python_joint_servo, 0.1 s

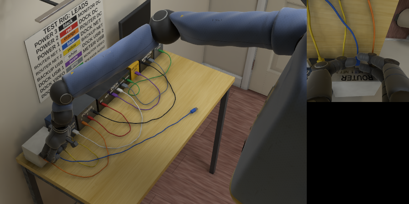R joints 74 4 -107 62 -55 -16 56, 899 127 44, 25 8 -97, -2 100 7, 3, tips 0 -15 159, 15 7 161, -15 14 161. Torso joints 922. Base. Camera -12 810 1370, 39 -61 -69, -84 -55 0
arm.servo_j([1.296, 0.069, -1.867, 1.080, -0.964, -0.277, 0.985])
arm.gripper.move(0.003)
arm.move_thumb(0.000, -0.015, 0.159)
arm.move_index(0.015, 0.007, 0.161)
arm.move_middle(-0.015, 0.014, 0.161)
torso.move(0.922)
base.move(0.000, 0.000, 0.000)

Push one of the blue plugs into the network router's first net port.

arm.servo_j([1.295, 0.066, -1.868, 1.068, -0.959, -0.273, 0.978])
arm.gripper.move(0.000)
arm.move_thumb(0.000, -0.007, 0.155)
arm.move_index(0.015, 0.000, 0.157)
arm.move_middle(-0.015, 0.008, 0.158)
